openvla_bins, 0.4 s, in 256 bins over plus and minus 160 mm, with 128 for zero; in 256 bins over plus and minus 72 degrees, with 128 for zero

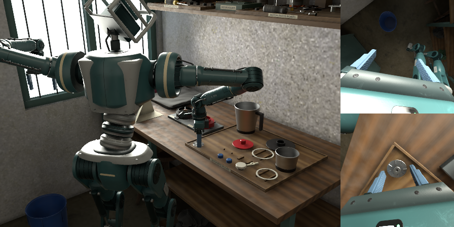R 140 136 1653, 3 93 37, 7 -37 92, 66. L -629 -130 1683, 2 93 37, 100 0 -8, 110. Base. Camera 779, -3 -93 -38

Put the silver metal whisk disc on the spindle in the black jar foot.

128 131 129 128 128 128 154 128 128 128 128 128 128 255 128 128 128
